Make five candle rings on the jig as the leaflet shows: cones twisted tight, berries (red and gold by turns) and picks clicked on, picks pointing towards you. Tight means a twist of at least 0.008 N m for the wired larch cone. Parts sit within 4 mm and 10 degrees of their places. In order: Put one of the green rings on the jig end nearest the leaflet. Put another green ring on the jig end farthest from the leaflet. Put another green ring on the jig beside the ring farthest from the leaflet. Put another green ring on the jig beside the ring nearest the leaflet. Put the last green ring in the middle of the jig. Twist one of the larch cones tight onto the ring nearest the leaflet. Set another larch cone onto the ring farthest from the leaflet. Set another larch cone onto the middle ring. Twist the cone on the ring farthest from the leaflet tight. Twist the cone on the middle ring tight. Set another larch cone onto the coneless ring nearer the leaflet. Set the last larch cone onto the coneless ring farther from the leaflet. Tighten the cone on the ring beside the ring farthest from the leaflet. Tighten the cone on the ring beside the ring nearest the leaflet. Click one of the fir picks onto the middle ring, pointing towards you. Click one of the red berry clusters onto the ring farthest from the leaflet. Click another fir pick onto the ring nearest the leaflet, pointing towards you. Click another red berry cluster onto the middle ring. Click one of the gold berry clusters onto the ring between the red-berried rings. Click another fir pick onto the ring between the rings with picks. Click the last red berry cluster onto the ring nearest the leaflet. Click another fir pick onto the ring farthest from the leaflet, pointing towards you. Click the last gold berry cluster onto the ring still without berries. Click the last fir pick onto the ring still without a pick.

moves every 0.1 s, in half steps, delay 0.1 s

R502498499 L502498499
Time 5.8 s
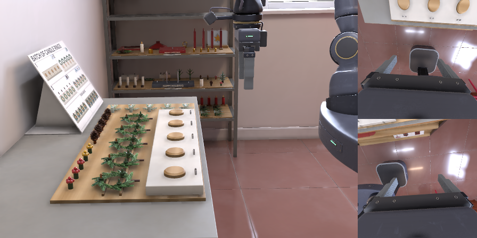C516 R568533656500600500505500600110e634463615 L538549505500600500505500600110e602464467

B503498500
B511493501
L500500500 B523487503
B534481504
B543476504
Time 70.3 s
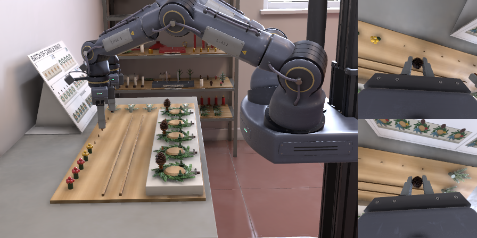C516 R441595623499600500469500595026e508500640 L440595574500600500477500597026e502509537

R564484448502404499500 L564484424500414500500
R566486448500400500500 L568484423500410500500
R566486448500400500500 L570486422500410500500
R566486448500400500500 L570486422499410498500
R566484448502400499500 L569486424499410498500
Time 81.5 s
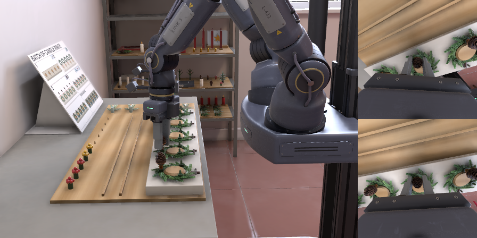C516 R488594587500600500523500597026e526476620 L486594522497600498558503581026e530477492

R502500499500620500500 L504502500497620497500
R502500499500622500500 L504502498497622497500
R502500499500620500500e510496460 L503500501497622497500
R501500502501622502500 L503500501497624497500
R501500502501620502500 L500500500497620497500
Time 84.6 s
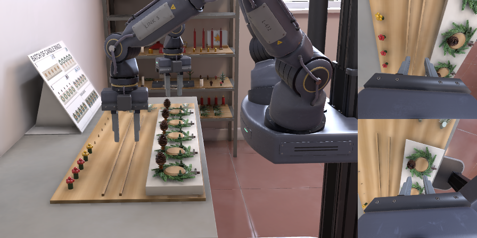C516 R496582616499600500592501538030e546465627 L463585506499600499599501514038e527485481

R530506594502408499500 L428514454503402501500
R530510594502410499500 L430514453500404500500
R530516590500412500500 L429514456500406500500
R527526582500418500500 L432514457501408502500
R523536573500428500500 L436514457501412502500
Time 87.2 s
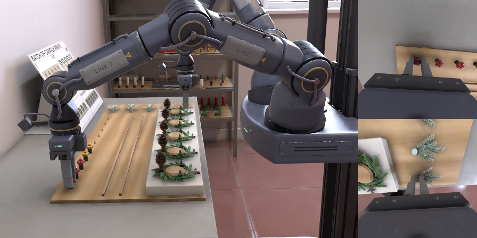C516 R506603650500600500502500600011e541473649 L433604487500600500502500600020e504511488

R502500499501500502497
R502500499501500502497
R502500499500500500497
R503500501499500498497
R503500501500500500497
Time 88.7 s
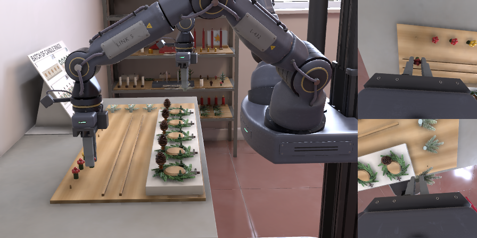C516 R505580636500600501522499597011e559465645 L448590489499600500502500600020e515495485

R489492362498560501500 L596462513
R489498360498562501500 L598462512
R488500363498562501500 L595464511
R489500360498562501500 L600468511
R489500362498560501500 L598476512
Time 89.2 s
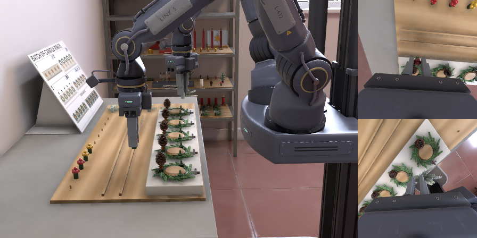C516 R502578599500600501570499571011e550464630 L473581493499600500502500600020e535477484

R489500360498562501500 L592488513
R489500362498562501500 L582502511
R488500364498562501500 L568518509
R489502375498556501500e482524409 L550530508
R488504393498548501500 L531538506
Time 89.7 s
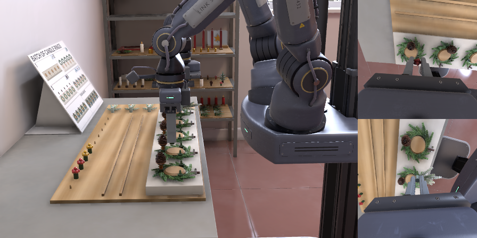C516 R500578563500600501597499524011e543467604 L494581495500600500502500600020e551469485

R491508414498540501500 L517538503
R496526447498526501500 L508530503
R498542477498512501500 L503520503
R499542494
R500532500
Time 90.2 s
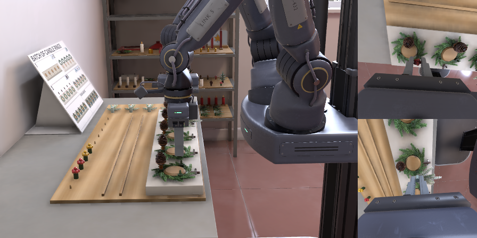C516 R498585546501600500600499498011e540473588 L498589496500600500502500600020e547471485

hold
R503504503
hold
hold
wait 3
R501504502500502500500 L506506504
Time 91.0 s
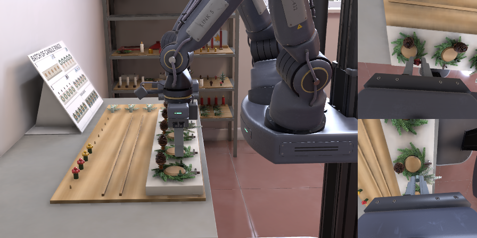C516 R498588546500600500600500498011e539475586 L498589496500600500502500600020e547471485

R502510504500504500500 L507512506
R502514504 L506514504
R501514502 L503514503
R501516502 L503518501
R501518502 L503520501
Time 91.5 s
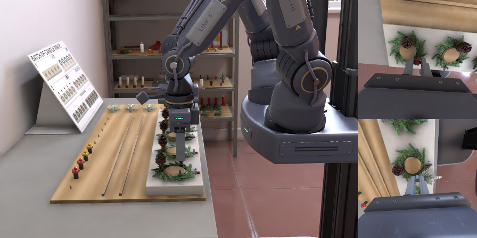C516 R498591547501600500600499497011e538476585 L498593497500600500502500600020e545472485

R501516502 L501520502
R501514502 L501524502
R501514502 L500526500
R501512502 L502520499
R501504502 L502506499
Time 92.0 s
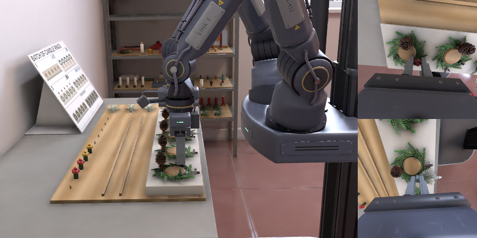C516 R499593546500600500600500497011e536477584 L498595497500600500502500600020e542473485

R501498502 L502494499
R502492504 L503488501
R502490504 L503486501
R501490502
R501494502501500502500 L501494502
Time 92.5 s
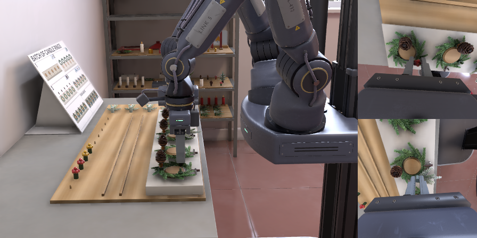C516 R498592547501600500600499497011e537477584 L498593497500600500502500600020e544472485

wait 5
R502500504
hold
hold
hold
R502504504 L503504501
R502508504500500500510 L503510501500500500515
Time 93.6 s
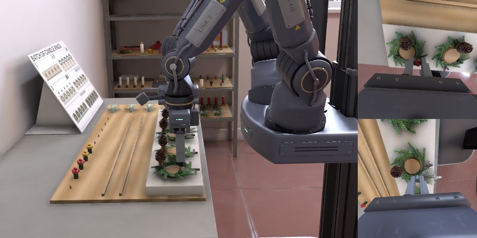C516 R498592547500600500600500497011e537477585 L498593497500600500502500600020e544472485

R502506504500500500508 L503510501
R502502504
L503500501
hold
hold
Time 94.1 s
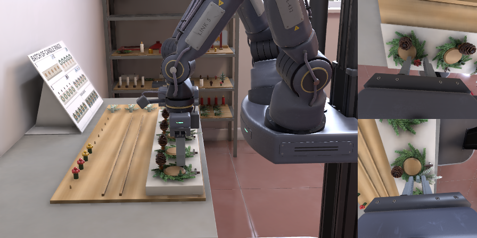C516 R498593547500600500600500496019e537477584 L498595497500600500502500600035e543473485

hold
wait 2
R501482502 L501486502
R501462502500500500511 L501472502500500500504
R502448508501498502500 L501456502
R501446522501492502500 L501446502
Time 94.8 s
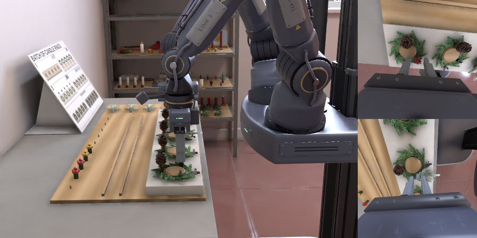C516 R498588547500600500600500497019e538475586 L498591497500600500502500600035e545472485

R499460551500478500500 L493446503
R494480582499464498500 L482456504
R490494612500452500500 L460472505
R492498631500444500500 L442486507
R493500638500440500500e496488605 L420500508
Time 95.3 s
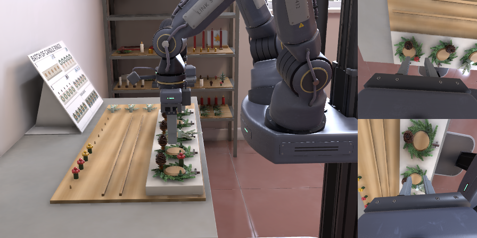C516 R496581567500600500596500526030e540469601 L492581497500600500502500600039e550469486

R490500641500438500500 L405508508e424538497
R488500642500438500500 L397514510
R492500640502438499500 L399516509
R493500638503438501500 L399516509
R491502638501440502500 L399516509
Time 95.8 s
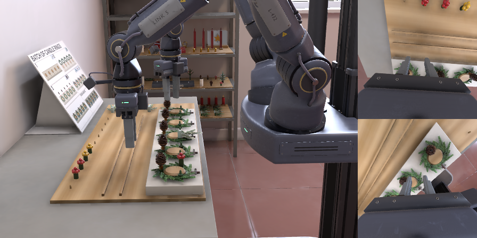C516 R493581604500600500567500574030e542467628 L466584499501600500502500600039e531479486

R489504639500438500500 L397518510
R490510637502438499500 L401518510
R491522629502442499500 L413518507
R493534620501448502500 L426520506
R495548590501460502500 L444526504
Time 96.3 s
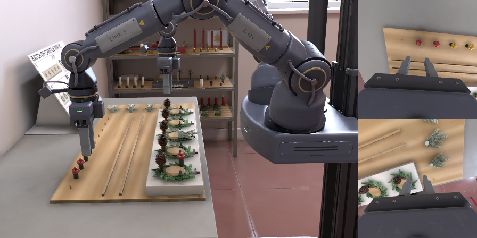C516 R490585640500600500519500598030e545470645 L440589501501600500502500600039e512495491

R497556561503472501500 L461530502
R499546527502486499500 L482526499
R500532509 L496518500
R500516500 L502508499
hold
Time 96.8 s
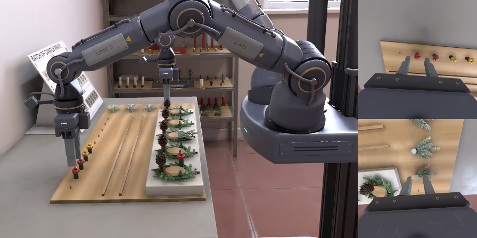C516 R489597651500600500502500600030e538476652 L433595501500600500502500600039e505505494

hold
hold
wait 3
R503498497
hold
hold
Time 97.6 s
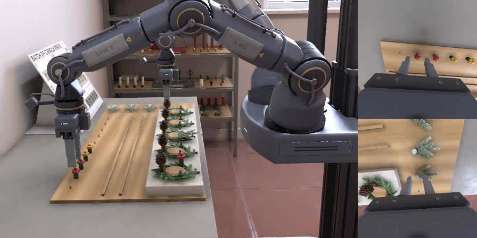C516 R489597651500600500502500600030e537476651 L433595501500600500502500600039e505505494

hold
R501510497 L502514499
R502520495 L503528501
R503524497 L501536502
R502522499500498500478 L500532500498500501472
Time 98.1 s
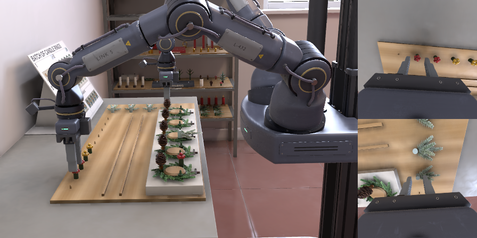C516 R489600650500600500502500600030e536477651 L433599501500600500502500600039e504507494

R503516501 L502522499
R502506499 L502510499
R502500499
hold
hold
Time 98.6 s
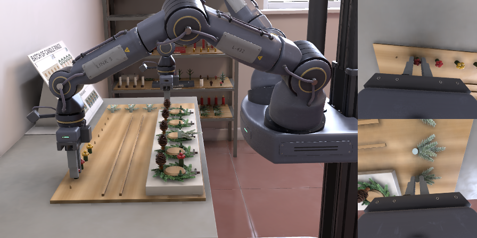C516 R489603650500600500501500600011e533479651 L433604501500600499502501600020e503509494

hold
R502500499498500501497
R502500499498500501497
R502500499500500500497
R502500499500500500497
R502496499500500500497 L503496501
R502484499501500502497 L503482501
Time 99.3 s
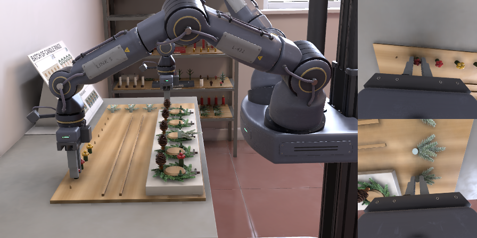C516 R489603650500600500501500600011e533479652 L433604501500600499502501600020e503509494

R502466499501500502497 L505464502
R502442499 L521450517
R503424497500502500500 L540446534
R504422489500512500500 L565450556
R508430479499524498500 L584454572e548426509
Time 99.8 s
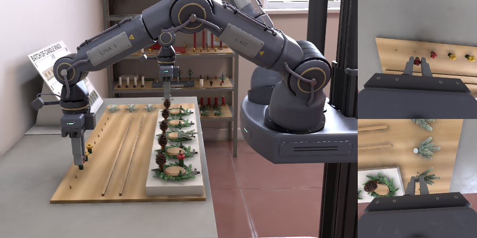C516 R489592650499600500502500600011e541474651 L437595505500600499502501600020e507501495

R513448461499546498500 L595458582
R517462442500568500500 L596460584
R522476428500584500500 L598462585
R523488421498592501500 L598462585
R522496419498594501500 L598464585
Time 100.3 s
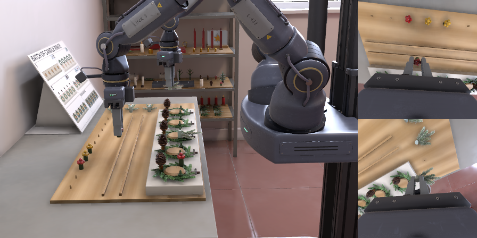C516 R492579638500600500549500587011e550467644 L461584527500600499502501600020e521482500

R522498419500594500500 L599468587
R523500426500588500500 L599476587
R521502431498582501500 L600486588
R518504443498568501500 L594504580
R513512457500552500500 L579524567
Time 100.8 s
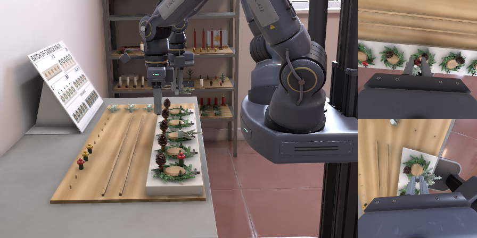C516 R498579618499600500597501525011e551464635 L487577550500600499502501600020e533471508

R506528475500530500500 L555544547
R504542489498512501500 L533554529
R503540497498504501500e466514494 L515546513
R502528499 L508532503
R503512501 L503514501
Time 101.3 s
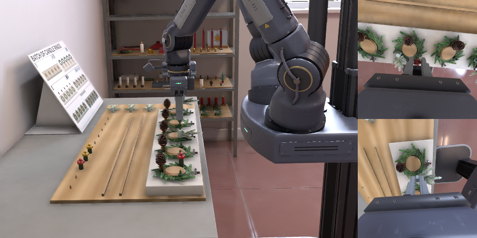C516 R500587612499600500600501499011e545466629 L499588561500600499502501600020e530472517

R502504499 L502504499
hold
hold
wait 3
R503504501500502500500 L500504500
R504508498502504499500 L501510502
